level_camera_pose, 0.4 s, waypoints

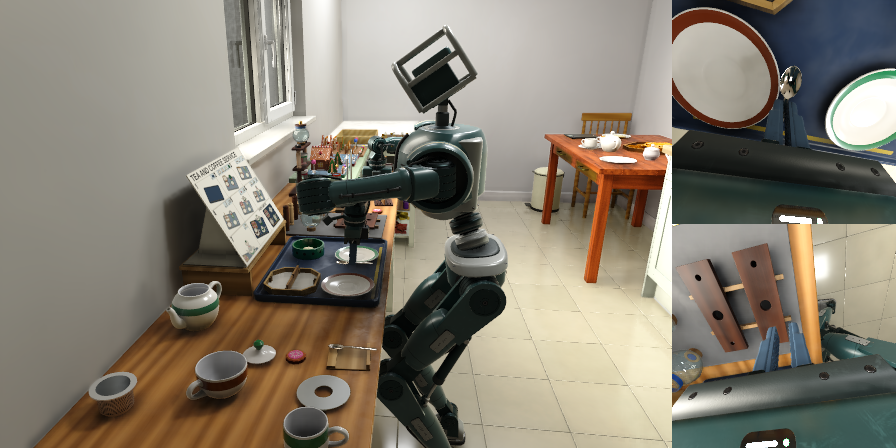R 152 540 1885, 0 100 0, 99 0 -14, 15. L 42 609 1421, -5 100 0, 14 0 99, 5. Base. Camera 1411, -1 33 95, 100 2 0
R538635721500600500599500486015 L510652605495600500514500599005 B500500500

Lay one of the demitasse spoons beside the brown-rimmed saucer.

L510654609495600501515500599000
